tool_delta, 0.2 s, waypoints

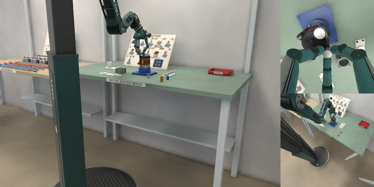R 1 165 1670, 0 100 -1, -98 0 -19, 16, tips 0 -16 151, 14 8 152, -14 8 151. Base. Camera 1166, 0 26 96, 100 0 0

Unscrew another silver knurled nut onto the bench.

R500499499501499440485t500508496i487492493m511493493 B500500500
